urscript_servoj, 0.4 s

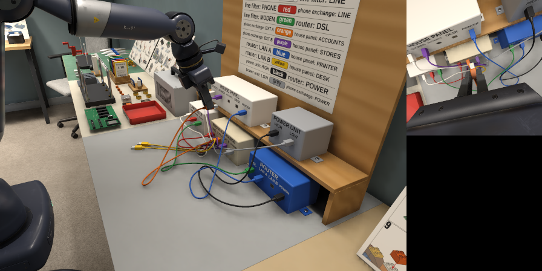R joints -2 31 67 -2 59 5, 635 17 188, 38 -1 -93, -3 -100 0, 13. Torso joints 372. Base. Camera 299 -643 486, 39 79 -48, 90 -44 1
servoj([-0.0410, 0.5429, 1.1760, -0.0345, 1.0338, 0.0789])
rq_move(225)
set_torso([0.372])
set_base([0.000, 0.000, 0.0000])

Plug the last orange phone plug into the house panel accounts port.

servoj([-0.1522, 0.6359, 1.0582, -0.0597, 1.0610, 0.1705])
rq_move(255)
set_base([0.000, 0.000, -0.0001])
